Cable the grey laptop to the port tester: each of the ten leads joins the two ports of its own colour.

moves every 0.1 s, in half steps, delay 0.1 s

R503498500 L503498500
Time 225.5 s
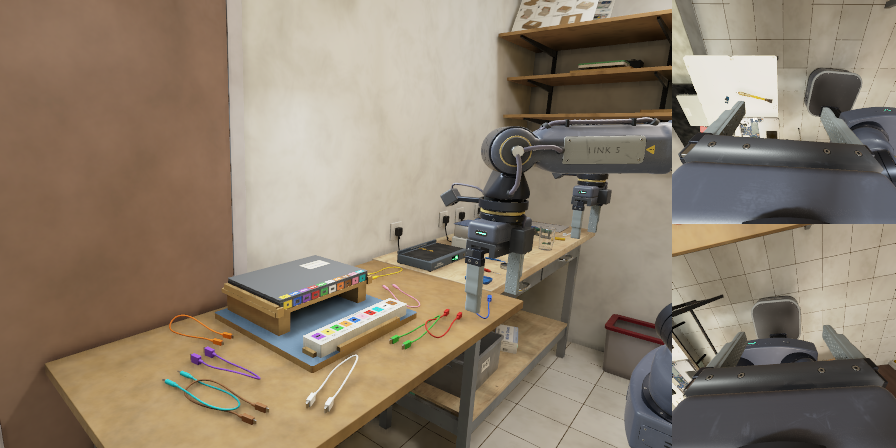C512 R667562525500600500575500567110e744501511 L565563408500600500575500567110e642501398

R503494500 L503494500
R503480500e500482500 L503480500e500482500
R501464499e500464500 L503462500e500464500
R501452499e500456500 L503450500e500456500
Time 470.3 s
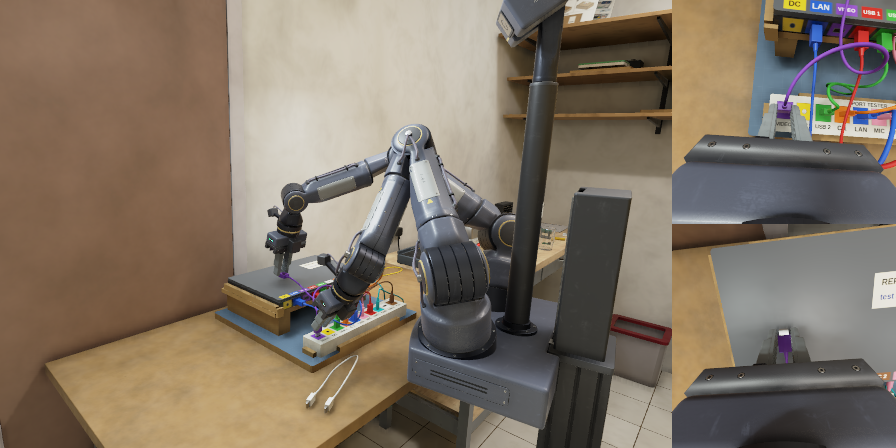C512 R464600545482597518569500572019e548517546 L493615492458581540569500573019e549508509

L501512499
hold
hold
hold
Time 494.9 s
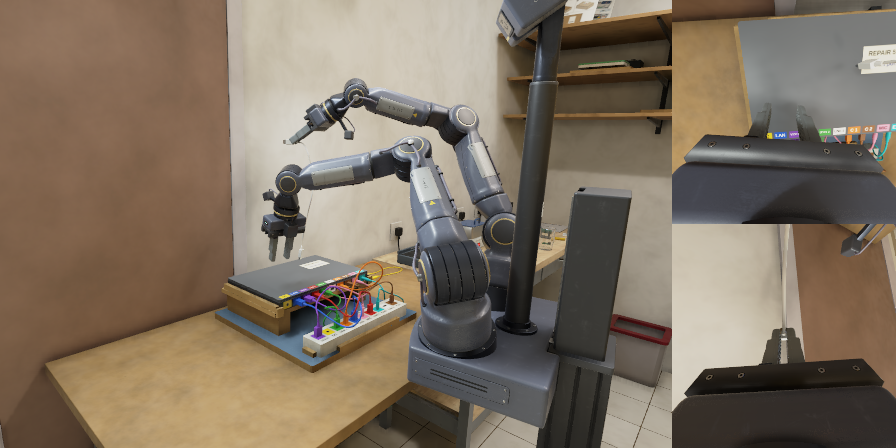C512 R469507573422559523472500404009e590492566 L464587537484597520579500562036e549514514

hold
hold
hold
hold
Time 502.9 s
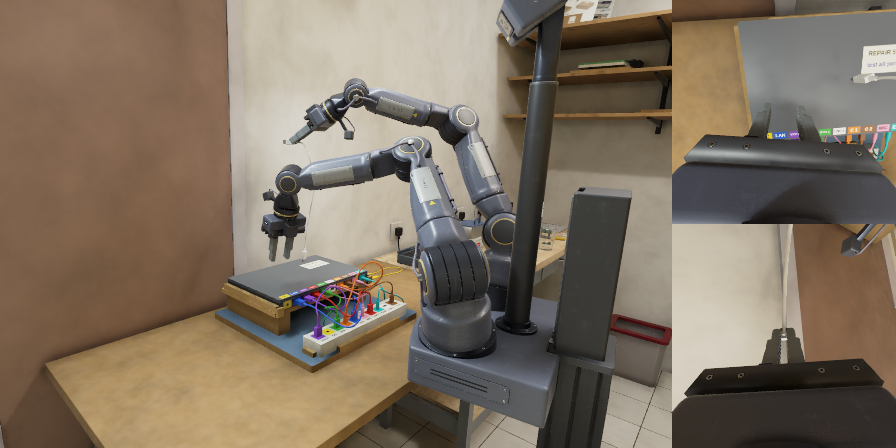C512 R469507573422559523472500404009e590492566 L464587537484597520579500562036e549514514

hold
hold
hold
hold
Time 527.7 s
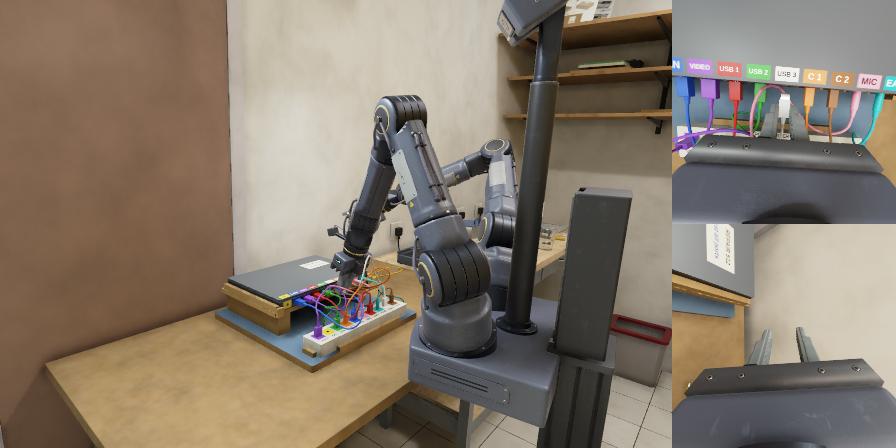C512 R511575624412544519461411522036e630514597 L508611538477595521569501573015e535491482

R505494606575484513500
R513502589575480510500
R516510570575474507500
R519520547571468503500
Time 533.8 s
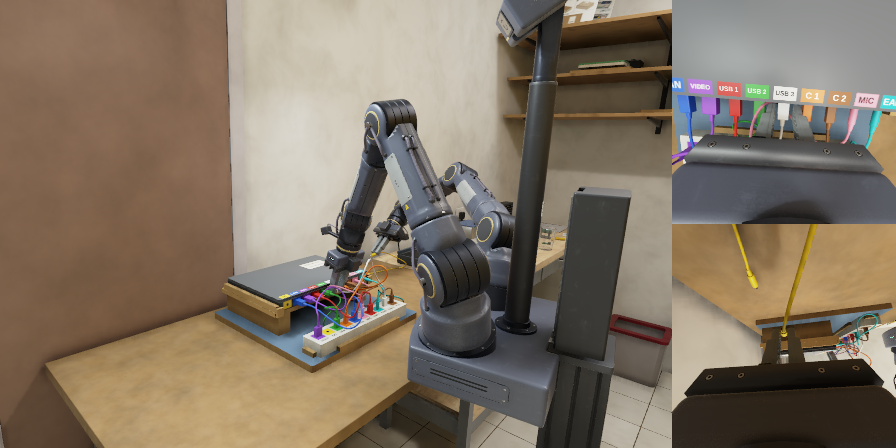C512 R540607638447568449567497426010e608531608 L504611542478596518569502573024e531494484

R492378485513514480500 L500494497
R492376485513516480500 L500470497
R494378483512516481500e503438448 L497444497500500500512
R492378482512514481500 L486426495500502500500
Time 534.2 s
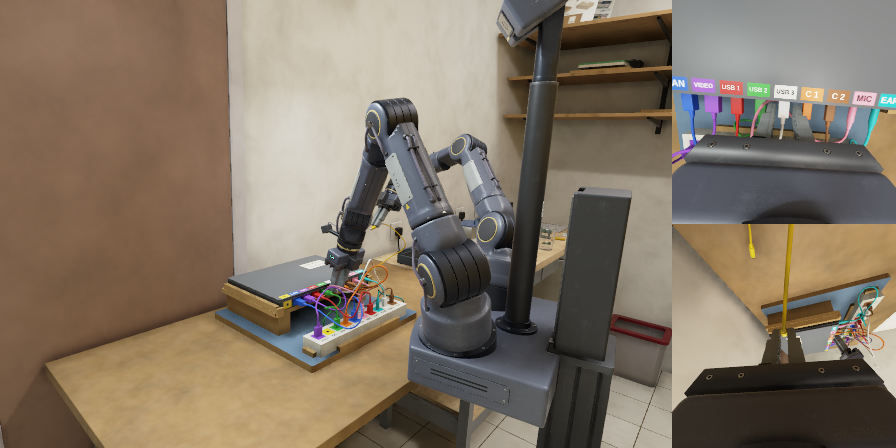C512 R539579635453580463558496418010e608509594 L504609542478596518569502573024e531492482

R488378481512516481500 L469422493500504500500
R478382471512518484500 L442438489501506499500
R468388461512518487500 L420460486500508497500
R456398451512518493500 L409476483499510499500
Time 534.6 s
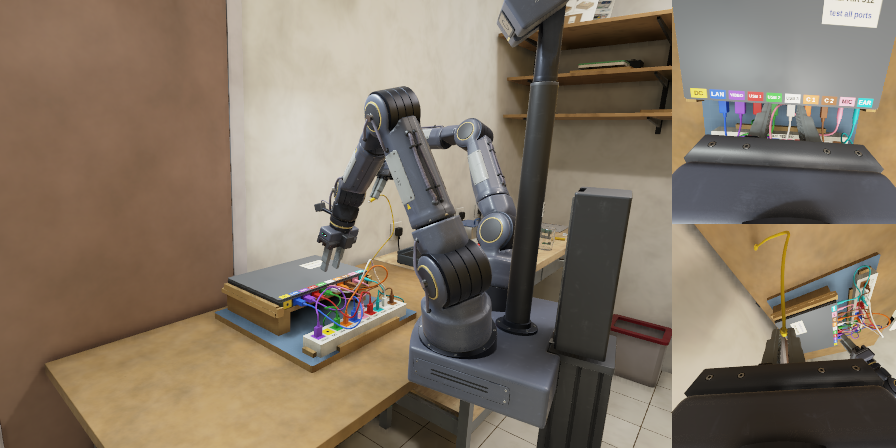C512 R535550630462590478545497411010e606497581 L494592540480596519571501570036e526490468

R444404440511518497500 L406480483499510499500
R435416429510520504500 L406482483499510499500
R431428424509520508500 L410484485499510499500
R425434422509520508500 L425488487500508497500
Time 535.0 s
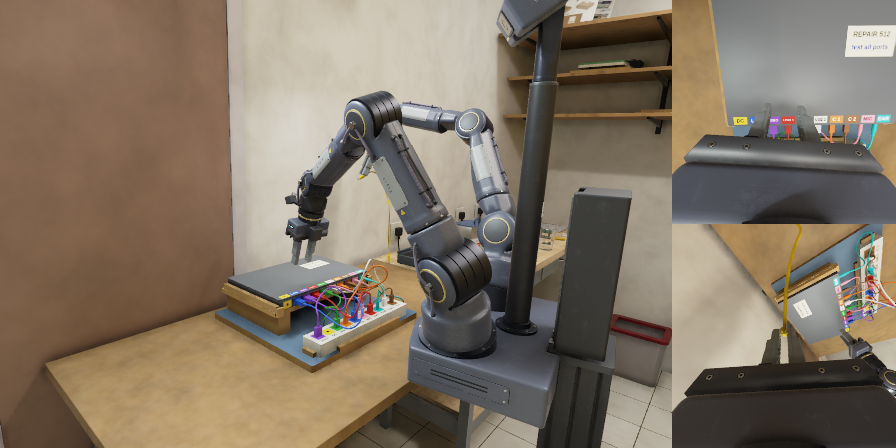C512 R524533619461591489533503406010e605493574 L476589538482596520576501565036e519493466

R422438422507518510500 L447492489501506499500
R420440419507520512500 L473494494
R421442421505522515500
R420448422502526521500
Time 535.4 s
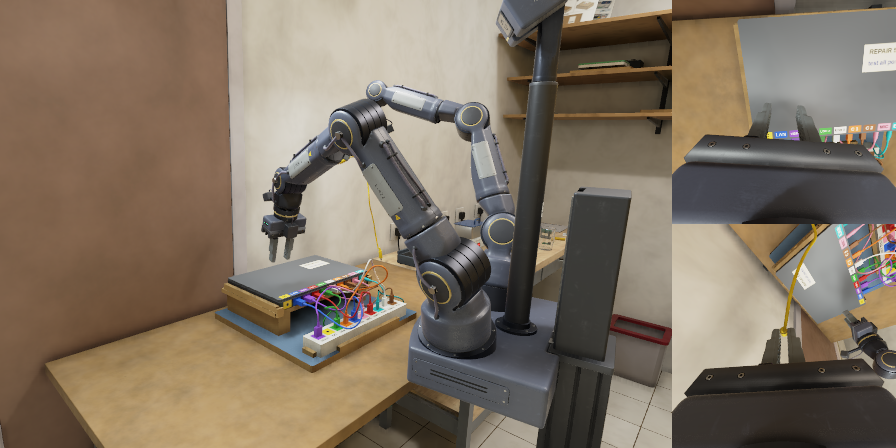C512 R506519602454589501518511402010e600489566 L464587536485597520579500561036e513496465

R420458428499528527500
R426468436497526530500 L501498499
R435476447494526530500
R448484459495522526500e489488457
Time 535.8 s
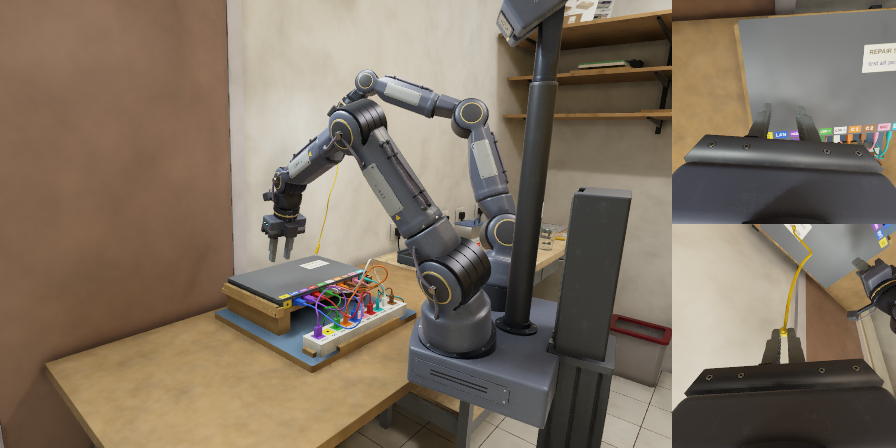C512 R488510587440579512496512401010e596487559 L464587536484597521579500561036e513496465

R461490469495516520500e487484435
R469492474496512519500e485486428
R474492478496514519500e482492428
R474492481495514517500e479496429
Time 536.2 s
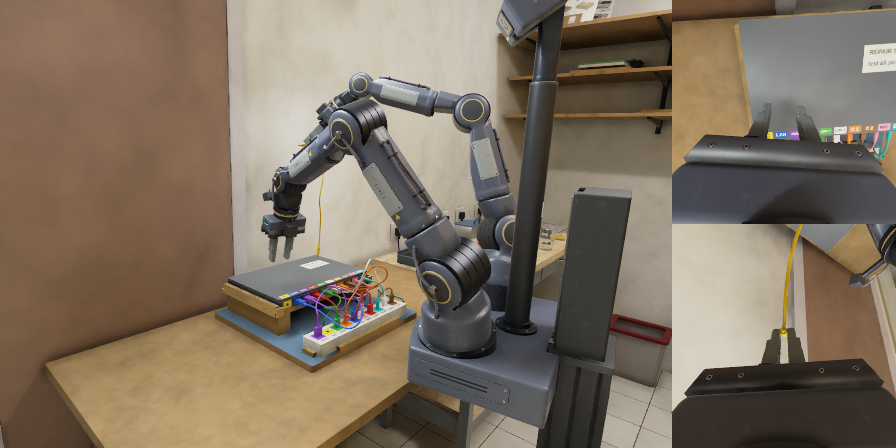C512 R478507579430569518481507402010e593484547 L464587536484597521579500562036e513496465

R474492481496514516500e477500431
R483496486499510513500e483502448
R491496492499506510500e489504468
hold
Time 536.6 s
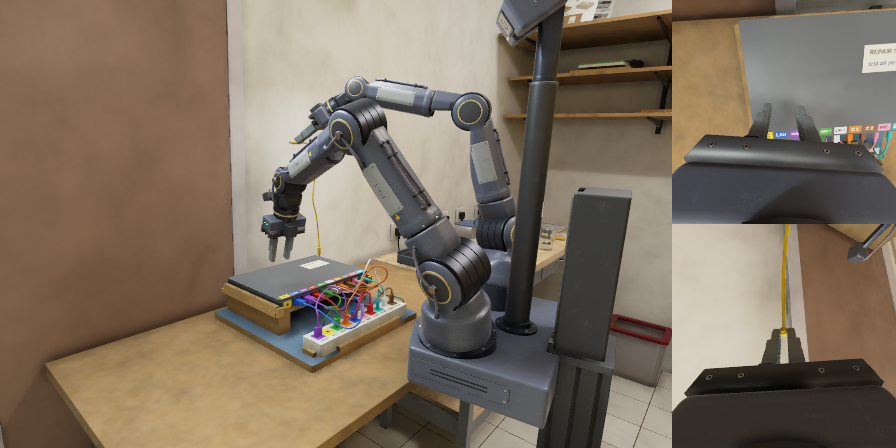C512 R472506575424561523472501404010e589484533 L464587536484597521579500562036e513496465

hold
hold
hold
hold
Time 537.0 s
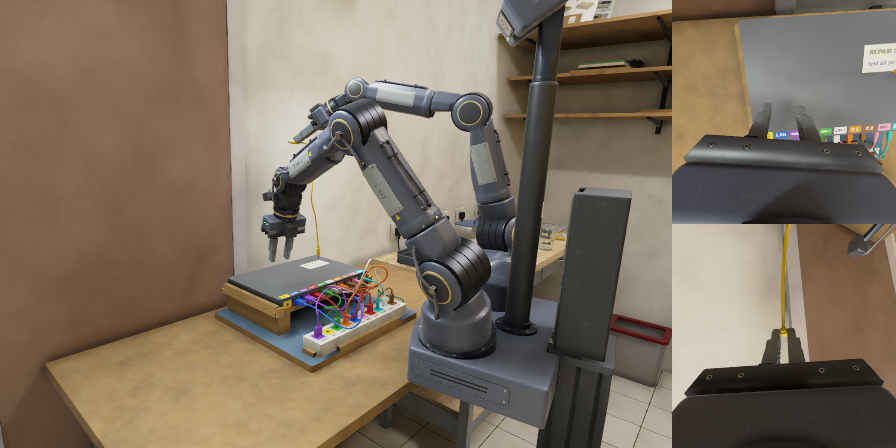C512 R472506575423559524471500404010e589484531 L464587536484597521579500562036e513496465

R504500501 L504498501
hold
hold
R504498498
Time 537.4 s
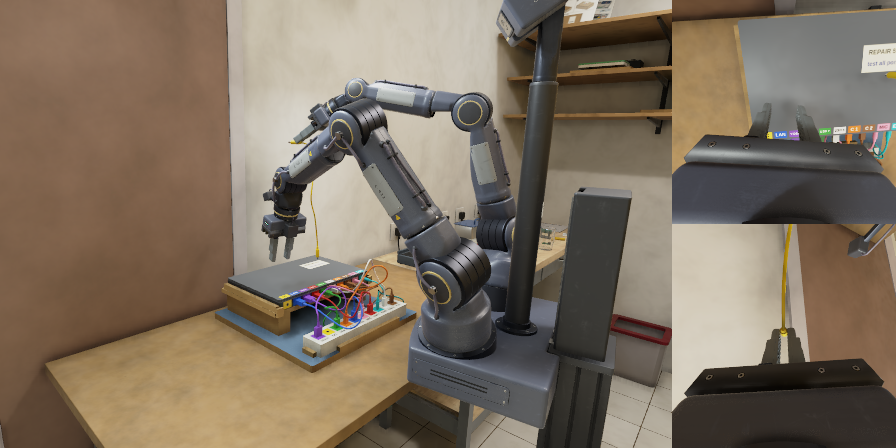C512 R472506576423559524471500404010e589484532 L464587536484597521579500562036e513496465

hold
hold
R503500500500502500500
hold
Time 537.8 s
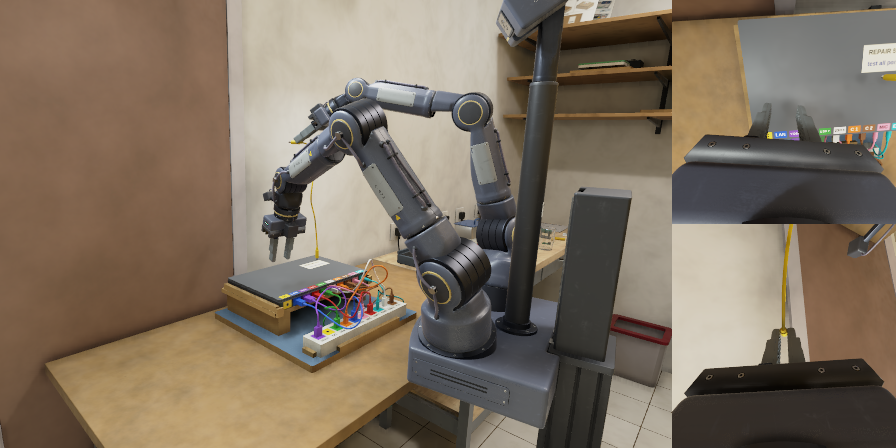C512 R472506576423559524471500404010e589484532 L464587536484597521579500562036e513496465

hold
hold
hold
hold
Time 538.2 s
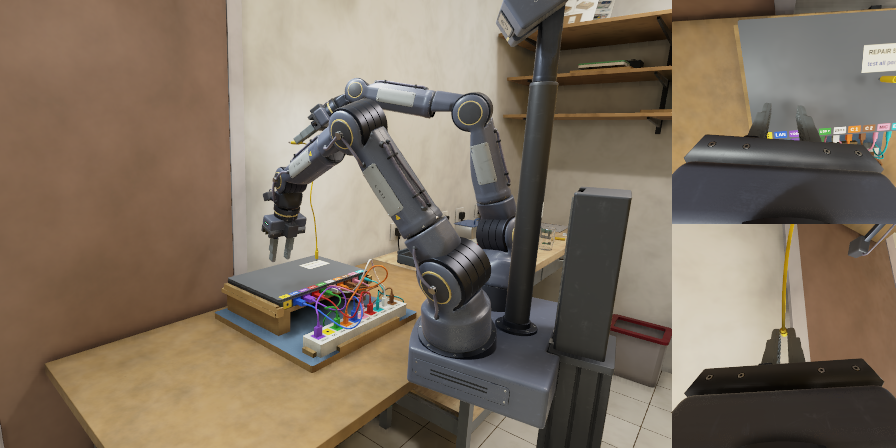C512 R472506576423559524470500405010e589484531 L464587536484597521579500562036e513496465

hold
hold
hold
hold
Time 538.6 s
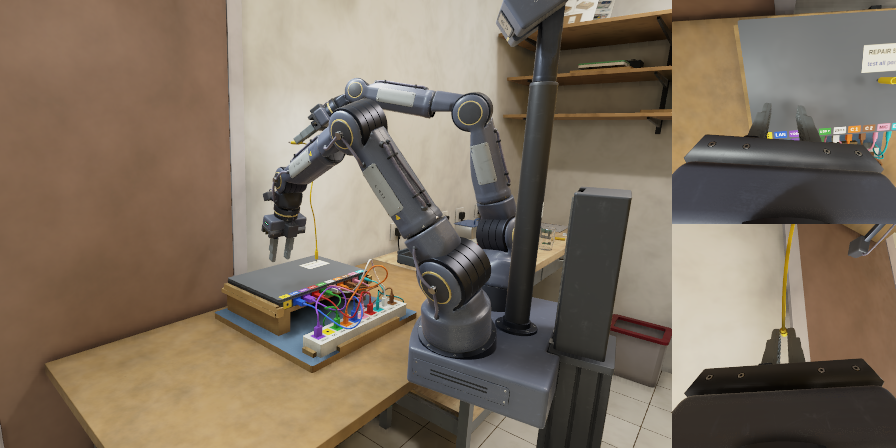C512 R472506576423559524470500405010e589484531 L464587536484597521579500562036e513496465

hold
hold
hold
hold
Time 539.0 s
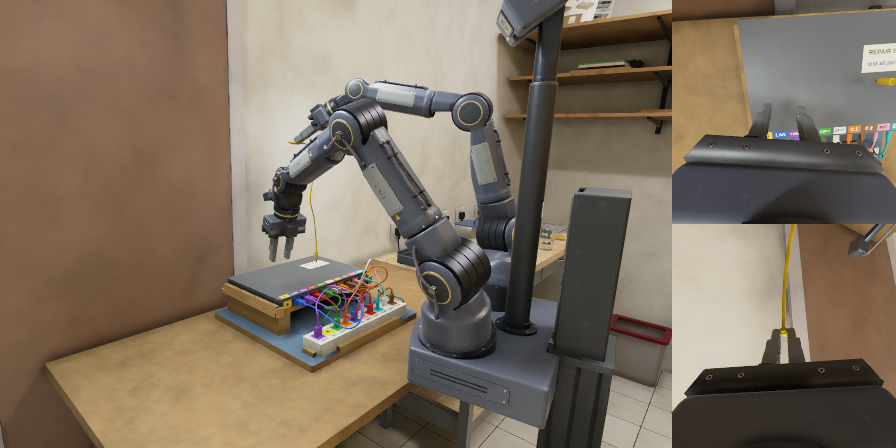C512 R472506576423559524470500405010e589484531 L464587536484597521579500562036e513496465

hold
R533520503500496494500e520492497
R565542509500492489500e542486493
R592558515498490484500e561484505 L503498500
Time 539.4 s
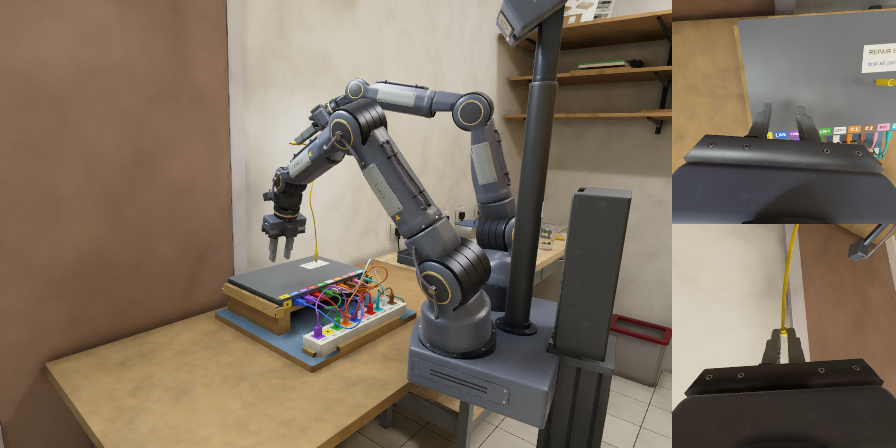C512 R476510576424561523472501404010e594482530 L464587536484597521579500562036e513496465

R607572518498488482500e573486522
R608578519498488479500e575488534
R608584519496488477500e572494543 L504498504499496501500
R604586518498486476500e562500542 L519498521499480501500
